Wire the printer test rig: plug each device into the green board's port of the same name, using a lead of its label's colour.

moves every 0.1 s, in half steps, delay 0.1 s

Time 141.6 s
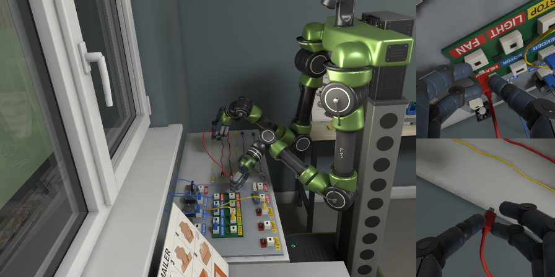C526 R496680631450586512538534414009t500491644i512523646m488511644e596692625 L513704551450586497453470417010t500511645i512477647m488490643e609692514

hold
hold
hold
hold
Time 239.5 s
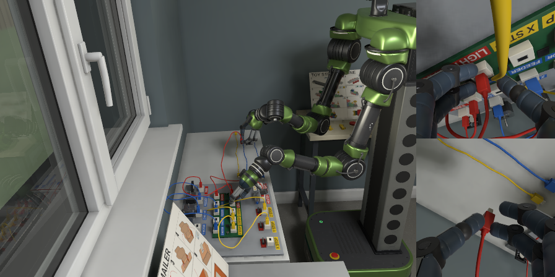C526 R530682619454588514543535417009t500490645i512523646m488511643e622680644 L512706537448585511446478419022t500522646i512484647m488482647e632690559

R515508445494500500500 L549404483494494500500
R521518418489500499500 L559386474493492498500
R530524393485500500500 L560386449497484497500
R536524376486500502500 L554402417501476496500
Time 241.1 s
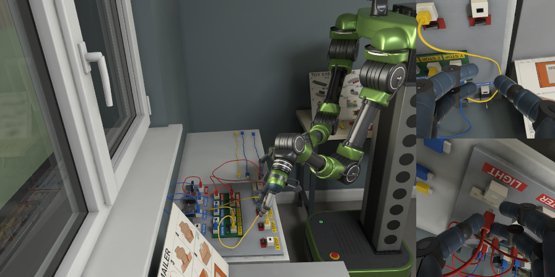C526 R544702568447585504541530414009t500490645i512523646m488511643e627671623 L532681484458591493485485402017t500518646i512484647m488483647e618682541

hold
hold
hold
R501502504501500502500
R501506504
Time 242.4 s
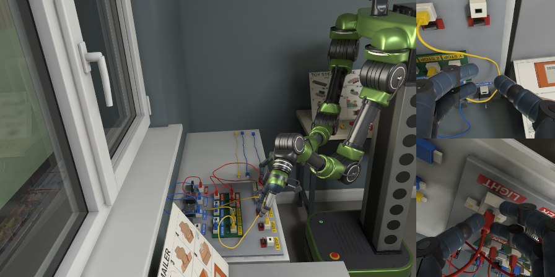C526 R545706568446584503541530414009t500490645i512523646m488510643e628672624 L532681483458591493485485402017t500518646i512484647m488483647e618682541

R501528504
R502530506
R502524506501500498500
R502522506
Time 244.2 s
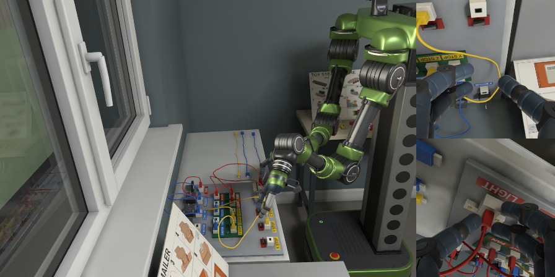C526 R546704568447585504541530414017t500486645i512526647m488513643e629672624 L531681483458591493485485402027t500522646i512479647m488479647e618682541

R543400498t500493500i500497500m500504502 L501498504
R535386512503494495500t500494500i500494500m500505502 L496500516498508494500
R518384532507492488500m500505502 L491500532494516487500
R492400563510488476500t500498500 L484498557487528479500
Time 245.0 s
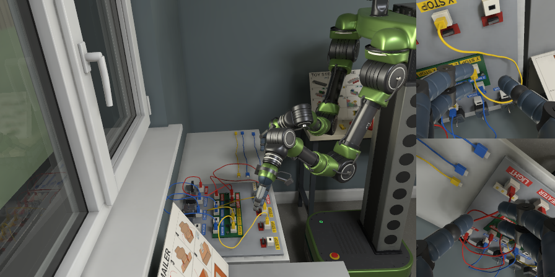C526 R547675582463593506556527422026t500478645i512522647m488520646e622670626 L528680497473596491461480410027t500522646i512479647m488479647e613681547

R452456627514476462500 L468464637466548462500
R455454628514472464500 L472464644466546462500
R455452628515468466500 L473468648466546464500
R454450626514464469500 L474478650466546464500
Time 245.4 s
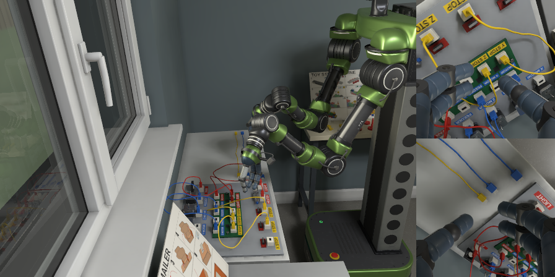C526 R539668602483598510571519433026t500478645i512522647m488521646e612669632 L523675518489597477434476429027t500522646i512479647m488479647e606679557

R456446624514462471500 L476490651466546464500
R455442620515460473500 L478500649466548462500
R454440618515458473500 L481508646466548462500
R453440614515456475500 L484516641468550464500
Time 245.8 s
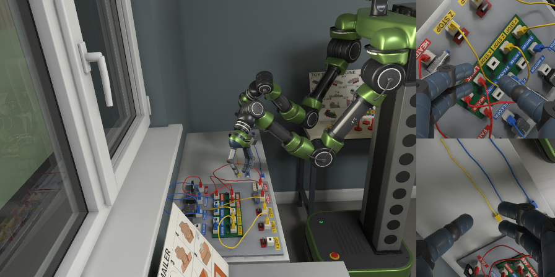C526 R531659625499599516588509454026t500478645i512522647m488521646e602664639 L518674545502590457411482457027t500522646i512479647m488479647e603677569

R452440611516456476500 L485522638468550464500
R456442603517458480500 L489530637468550464500
R463448593516464483500 L493536636466550464500
R470458576515472487500 L498540632467552466500
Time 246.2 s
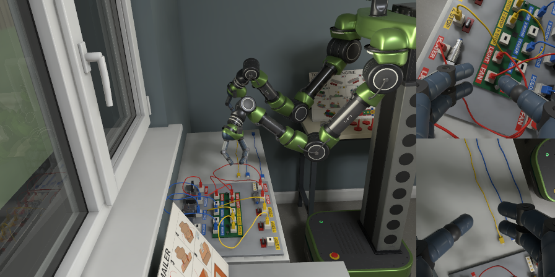C526 R524651640506597525597501474026t500478645i512522647m488521646e592658646 L516678564506581442402494483027t500522646i512479647m488479647e603675580

R480466558512478490500 L502544631467552466500
R488478537 L505548628465552467500
L507556627466552469500
L513566626466552470500
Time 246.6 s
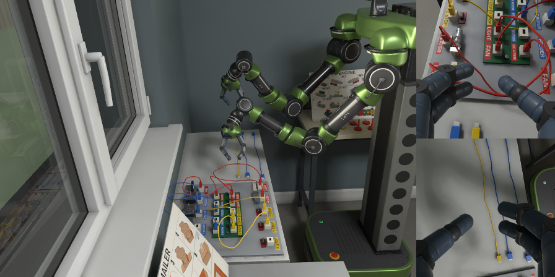C526 R521645650508595531599497485026t500478645i512522647m488521646e589655649 L516685585501567426402513511027t500522646i512479647m488479647e606674590

L517578620467550472500
L520588601472542477500
L519594576478532482500
L514588546488520489500
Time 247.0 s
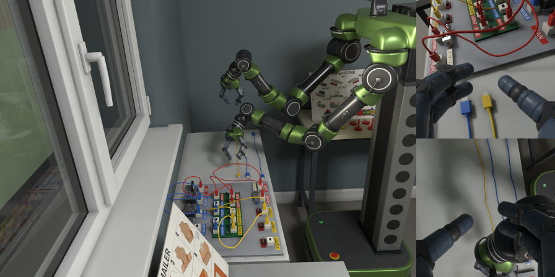C526 R520645650508595532599497486026t500478645i512522647m488521646e589655649 L518697604489553416411532532027t500522646i512479647m488479647e610674596

L509574522494510493500
L504548507
hold
hold
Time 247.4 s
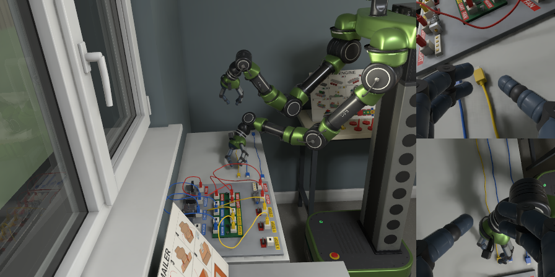C526 R520645650508595532599497486026t500478645i512522647m488521646e589656649 L519709608486550414414537536027t500522646i512479647m488479647e611674597

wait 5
L501500498
hold
hold
L506500486t500497499i500502499m500502499
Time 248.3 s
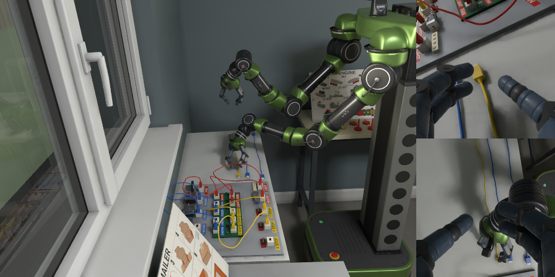C526 R520645650508595532599497486026t500478645i512522646m488521646e589656649 L519709608486550415414537536027t500522646i512479647m488479647e611674597

L512502471500502500500t500490497i500507498m500508498
L513510454t500496499i500503499m500503499
L512516448501502502500t500489497i500508498m500509498
L508522456t500504502i500498501m500498501
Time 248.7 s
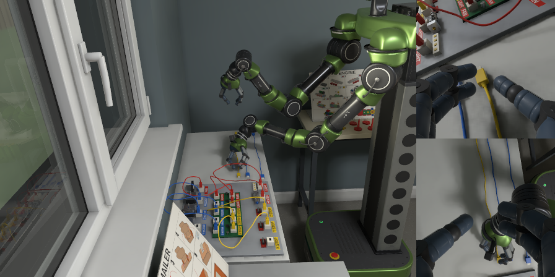C526 R520645650508595532599497486026t500478645i512522646m488521646e589656649 L520711602485550415415537537015t500516644i512483645m488484645e614678593

L504524472
L502522485
L502518493i500498501
hold
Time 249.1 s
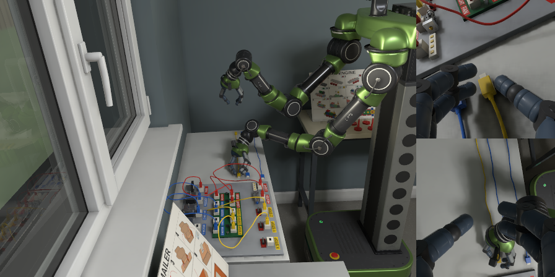C526 R520645650508595532599497486026t500478645i512522646m488521646e589655649 L520714599484550415415536537020t500519645i512481646m488482646e615679591

hold
R501500498
hold
Lt500503500
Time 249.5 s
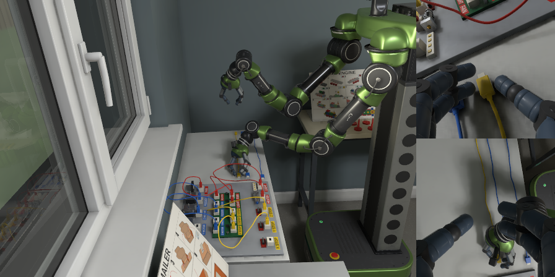C526 R520645650508595532599497486026t500478645i512522647m488521646e589656649 L520714599484550415414536537020t500518645i512481647m488482646e616680591

R502498499 Lt500503501
Lt500501501i500496500m500517495
Lt500494501m500520492
Lt500479494m500520491
Lt500476490m500519489
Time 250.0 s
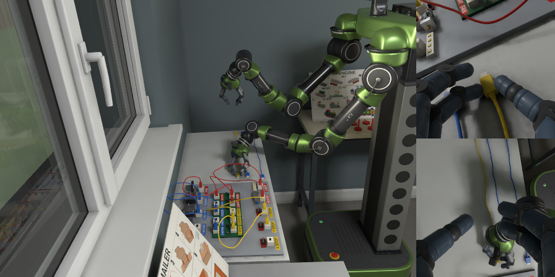C526 R520645650508595532599497486026t500478645i512522647m488521646e589656649 L520715599484550415414536537013t500514646i512477647m488490644e616680591

Lt500478490
Lt500482492m500522488
Lt500484493m500523488
hold
hold
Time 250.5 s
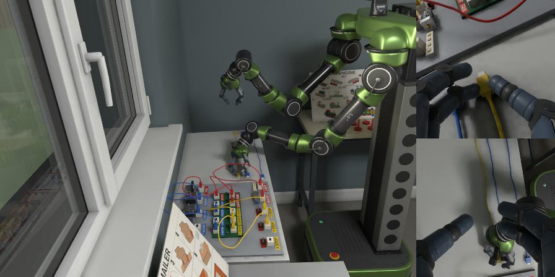C526 R520645650508595532599497486026t500478645i512522647m488521646e589655649 L520715599484550415415536537012t500512645i512477647m488489644e616680591

hold
Lt500480492m500522489
Lt500479491
hold
Lm500523488
Lt500481492
Lt500482492
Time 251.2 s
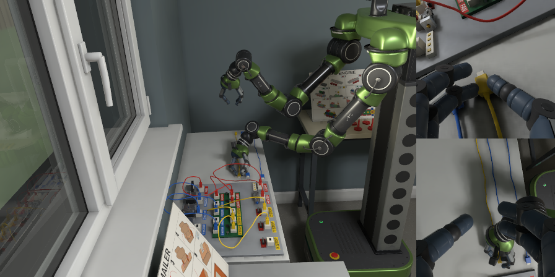C526 R520645650508595532599497486026t500478645i512522647m488521646e589656649 L520715599484550415415536537011t500510645i512477647m488487645e616680591

hold
hold
hold
R502504501502498499500 L503486495505496503500
R502510506504496499500 L505472490513490509500
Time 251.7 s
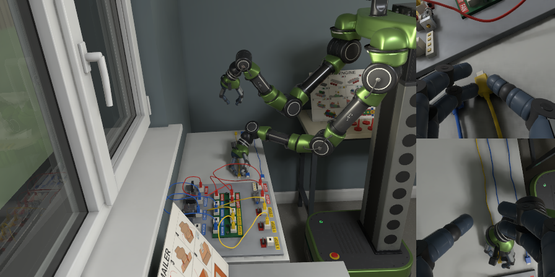C526 R520645650508595532599497486026t500478645i512522646m488521646e589656649 L520715599484550415414536537011t500510645i512477647m488487645e616680591

R502524514508492498500 L506462484524482516500
R502536522513488494500 L508464479532476524500
R503552532516484491500 L510472476540470530500
R502564541517480489500 L511478474543466533500
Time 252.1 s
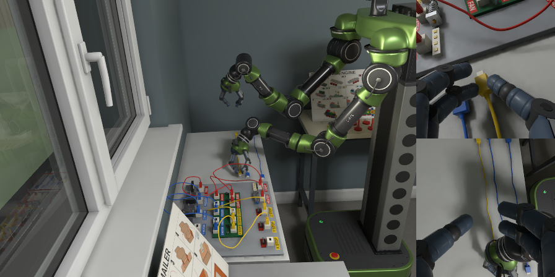C526 R520651653508592538599495491026t500478645i512522647m488521646e591659650 L521710596488562422407521531011t500510645i512477647m488487645e617681587

R500574550519476488500 L512482476546464534500
R502580554519474488500 L510484478546462536500
R502584556521472487500 L511484480548462536500
R503584551523472487500 L509482481548462536500
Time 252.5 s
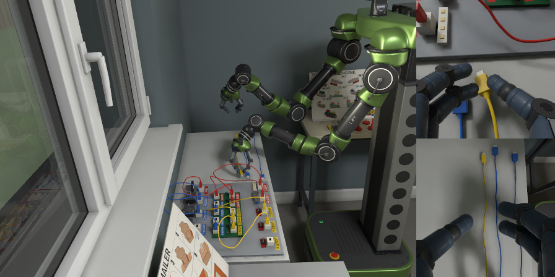C526 R520665663509586550599487506026t500478645i512522647m488521646e597667655 L523707592488580442401492510011t500510645i512477647m488487645e621684583

R504584547526474488500 L507480483546464536500
R505582544530476489500 L506478486546464536500
R506582540533476490500 L506476486544462537500
R507578538535476492500 L507472488544462537500
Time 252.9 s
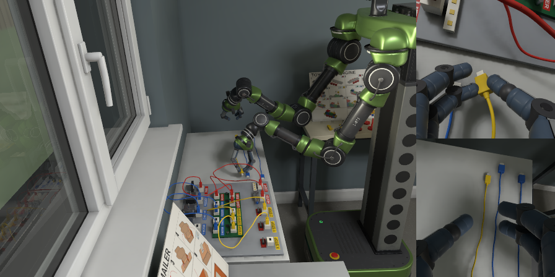C526 R521677670507577563597479516026t500478645i512522647m488521646e605674658 L524705590482589459404475488011t500510645i512477647m488487645e624686579

R508576533535476492500 L507470489544460535500
R509574531536476493500 L508470493544460535500
R510576526536476493500 L506470500541456534500
R511580522536476493500 L506470505541454534500
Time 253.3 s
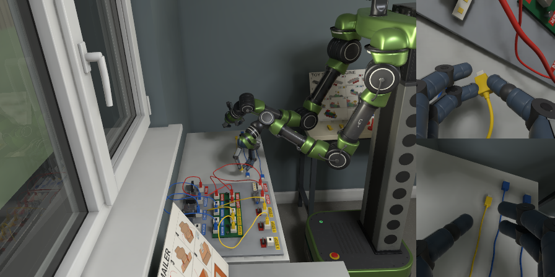C526 R522691676499561579592470524026t500478645i512522647m488521646e615680660 L524699590469593478419462455011t500510645i512477647m488487645e628688576

R511578516529480493500 L502472512539452532500
R510576512524484495500 L499474517538452530500
R507568508 L496474522536452529500
R506560505508494498500 L494474523533454528500
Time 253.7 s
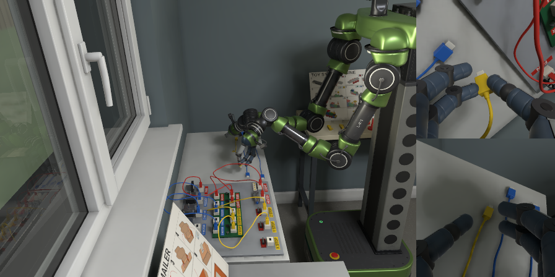C526 R523701678494551586589464527026t500478645i512522647m488521646e622684661 L524696592459590487438462431011t500510645i512477647m488487645e628688577

R503548503 L494478521528460523500
R502538501 L493482519522466518500
R502524499 L496488514516478512500
R502512499 L498492507
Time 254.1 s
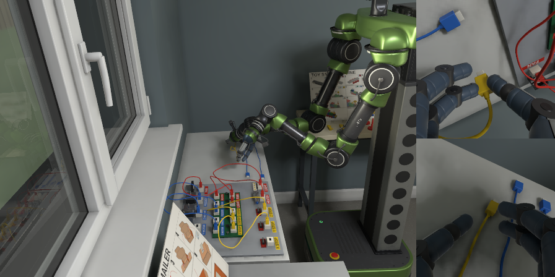C526 R523709678494550586589463528026t500478645i512522647m488521646e623685662 L522692596451586491459468415011t500510645i512477647m488487645e626687579

hold
hold
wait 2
R505502515500504500500t500503500i500498500m500498500
R507506531501508502500t500512496i500490497m500491497
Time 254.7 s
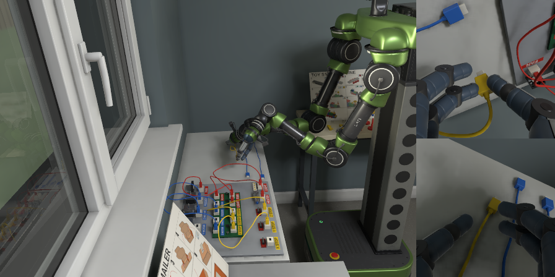C526 R523709678494550586589463528026t500478645i512521647m488521646e624685662 L522692596450586491460468414011t500510645i512477647m488487645e626687579

R511512549501514502500t500504499i500497499m500497499
R511516557501516502500t500514495i500489497m500489497
R509518552500514500500t500495502i500503502m500503502
R507522538m500503502
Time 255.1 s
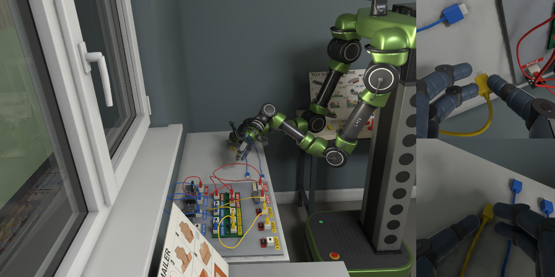C526 R524711686500550587591464521008t500488642i512514645m488514644e623685664 L522692596450586491460468414011t500510645i512477647m488487645e626687579

R504520522500504500500
R503516511
R503508503i500501500
hold
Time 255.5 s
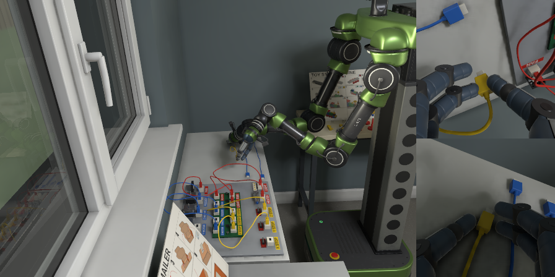C526 R525714690502550587591464519020t500481645i512518647m488518646e624685665 L522692596450586491460468414011t500510645i512477647m488487645e626687579

hold
Rt500498501i500504500m500492500
Rm500480492
Rt500514499m500480491
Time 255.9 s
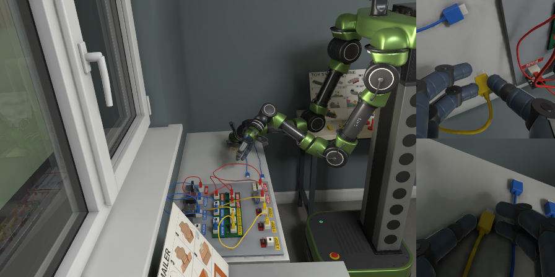C526 R525714690502550587591464519016t500482645i512522647m488508644e624685665 L522692596450586491460468414011t500510645i512477647m488487645e626687579

Rt500518497m500482491
Rt500518496m500481489
R502504501m500481490
Rt500513495m500480488
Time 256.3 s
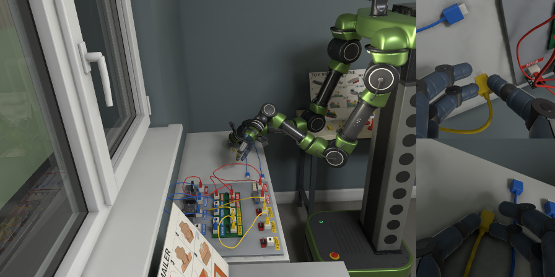C526 R525715690502550587591464519012t500486646i512522647m488510644e624685665 L522692596450586491460468414011t500510645i512477647m488487645e626687579

hold
hold
hold
Rt500508498m500480489
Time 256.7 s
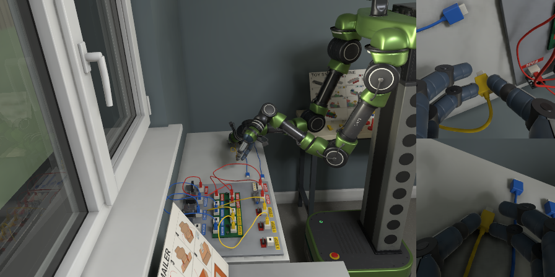C526 R525715690502550587591464519013t500486646i512522647m488510644e624685665 L522692596450586492460468414011t500510645i512477647m488487645e626687579

Rt500520491
hold
hold
Rm500478489
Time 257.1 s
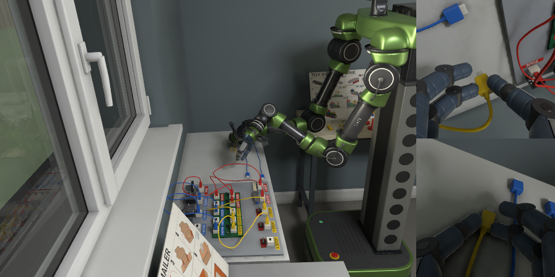C526 R525715690502550587591464519011t500488646i512522647m488511644e624685665 L522692596450586491460468414011t500510645i512477647m488487645e626687579

hold
Rm500477488
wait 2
R504482493495504506500 L505490494501500502500
R505466482491510511500 L509480487501502502500
R506452463484518522500 L512468476
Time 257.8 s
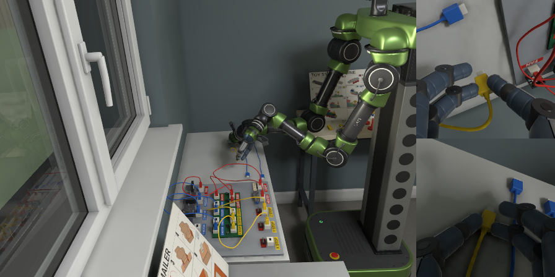C526 R525713689503552586592466518011t500488646i512522647m488511644e624685665 L523691595450586492460468414011t500510645i512477647m488487645e626687579

R505448446476526530500 L515460466501502502500
R507454431469534536500 L518458455501502502500
R506460423465538542500 L521456444501502502500
R504466417463538544500 L524460432502504501500
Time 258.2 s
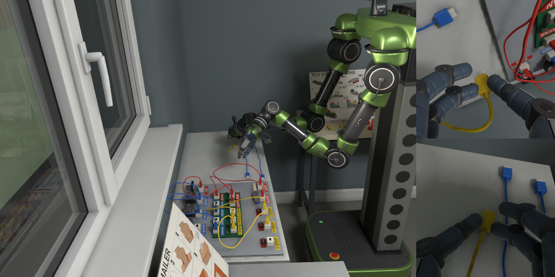C526 R526706679505565576599486506011t500488646i512522647m488511644e622684662 L525685589449586493459468415011t500510645i512477647m488487645e627688576

R504468415461538545500 L526466427
R503470411461538545500 L529474422
R500468410461538545500 L528480421502502499500
R500466410461540545500 L530486418
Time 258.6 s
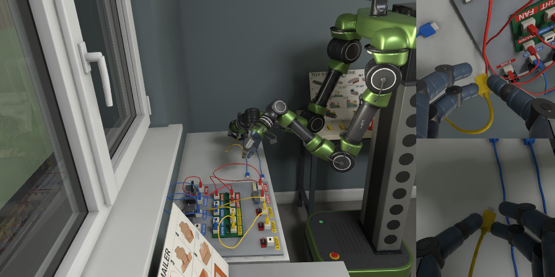C526 R526701662500582557597513481011t500488646i512522647m488511644e620683658 L530680575449586495457470415011t500510645i512477647m488487645e631689572

R498462411461540545500 L528490419502502499500
R501458412461540545500 L530494418
R503454413463540544500 L530496420502502499500
R505452413464540546500 L531500422
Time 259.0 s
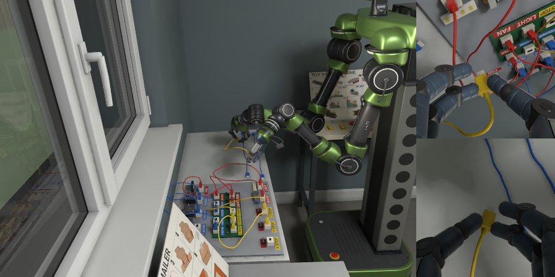C526 R525695649490591541587528459011t500488646i512522647m488511644e619681654 L534679563449586497456471415011t500510645i512477647m488487645e635691567

R506452415464540546500 L530500424
R508456416463540544500 L525500432
R509458418463540544500 L524498441501500502500
R508462422463540544500 L521498450
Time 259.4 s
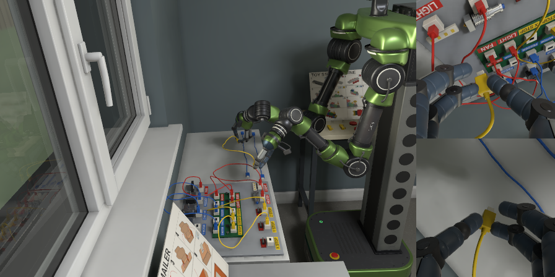C526 R526688635474593526566537434011t500488646i512522647m488511644e619680649 L538679551449586497456471415011t500510645i512477647m488487645e640691564

R505464427465538544500 L519498459
R504470438468532539500 L513498473
R504476451474526531500 L508498485500500500500
R503486470483516520500
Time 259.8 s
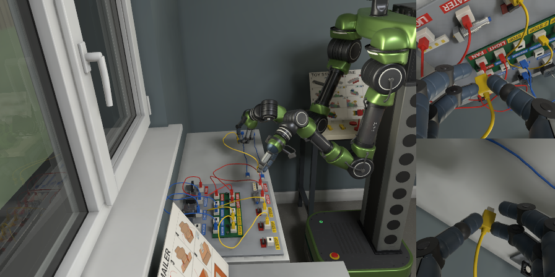C526 R526683623457589516543536417011t500488646i512522647m488511644e620679645 L540679546449586498456472415011t500510645i512477647m488487645e642692563

hold
hold
hold
hold
